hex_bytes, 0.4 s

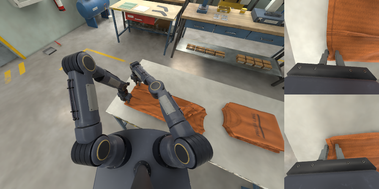R -39 765 598, 8 100 -4, 90 -9 -42, 24. L -133 765 406, 7 100 -4, 90 -8 -42, 23. Base. Head 0 58. Camera 1580, 0 85 53, 100 0 0

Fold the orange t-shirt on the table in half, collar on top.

7FC8418048027FF7F6DC47FE8497FF80A7FD802DBC800800800800800
